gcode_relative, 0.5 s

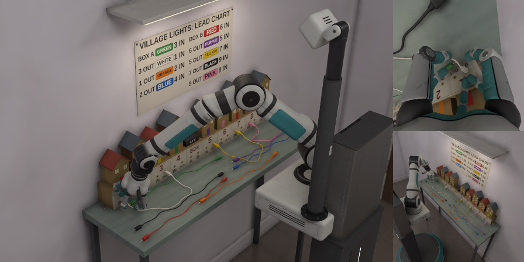R 543 462 917, 37 1 -93, 93 1 37, 58, tips 0 -34 146, 31 -10 146, 7 38 142, -6 39 142, -31 -10 146. Base. Camera -801 1597 2229, 58 -64 -50, -74 -67 1

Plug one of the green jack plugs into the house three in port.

G91 G1 X-3.2 Y9.8 Z17.1 A0.0 B0.0 C0.0 S51.0
M100 (middle) 11.3 -7.0 3.7
M100 (ring) -11.0 -7.6 3.7
